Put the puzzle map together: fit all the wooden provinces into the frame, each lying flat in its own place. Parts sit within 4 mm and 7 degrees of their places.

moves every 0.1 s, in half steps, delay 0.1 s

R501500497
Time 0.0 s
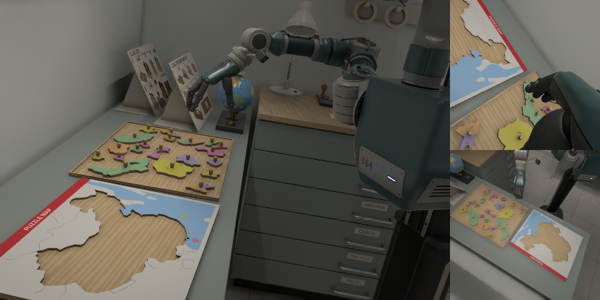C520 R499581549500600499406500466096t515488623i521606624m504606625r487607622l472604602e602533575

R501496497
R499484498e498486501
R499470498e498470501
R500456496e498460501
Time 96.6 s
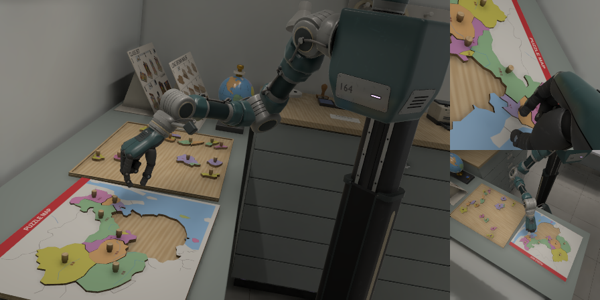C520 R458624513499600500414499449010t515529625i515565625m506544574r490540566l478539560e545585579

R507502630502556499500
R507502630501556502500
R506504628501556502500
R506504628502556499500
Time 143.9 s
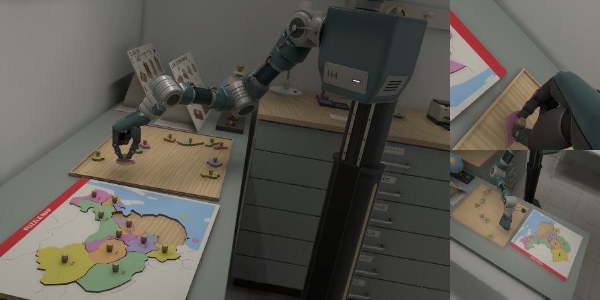C520 R443623544501600500403501476002t515535624i516558625m507545565r490541558l479541553e522584612

R527498425500436500500
R527500425497436499500
R526498423497434499500
R526496423497434499500
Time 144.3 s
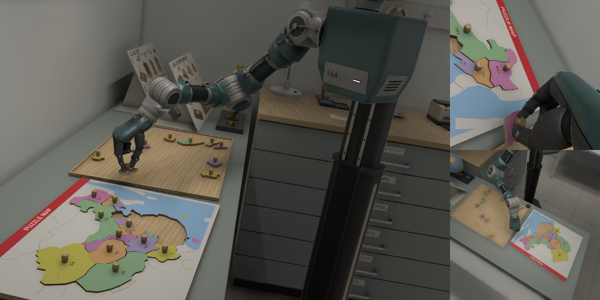C520 R449623528501600501425501433002t515535624i516558625m507545565r490541558l479541553e514580611

R527496425497434499500
R527498425499436498500
R526498423500436500500
R528498422498434501500
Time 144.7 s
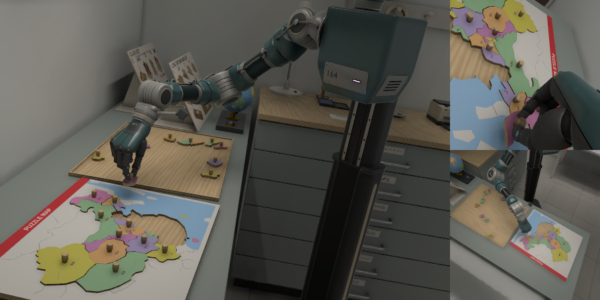C520 R454623512501600501465502406002t515535624i516558625m507545565r490541558l479541553e506577602

R528498422497434499500
R527498425499436498500
R525496433500442500500
R523498445500450500500
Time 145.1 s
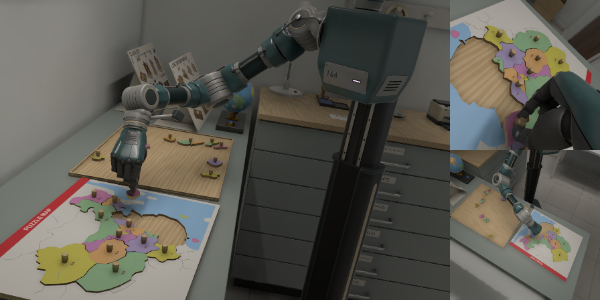C520 R459623496501600501511501401002t515535624i516558625m507545565r490541558l479541553e499576586

R517504461500466500500
R512510477498480501500
R506520492
R504528499500498500500
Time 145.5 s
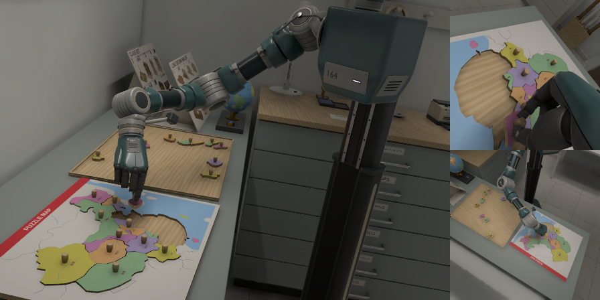C520 R461625490500600501529501404002t515535624i516558625m507545565r490541558l479541553e497576579

R504528501
R502520499
R502510499
hold
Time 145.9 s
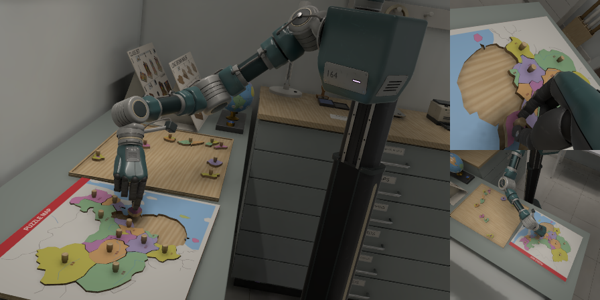C520 R461630490501600501529501404002t515535624i516558625m507545565r490541558l479541553e498577578

hold
hold
R504506501496500499500
R505514503494500500500
R504514501
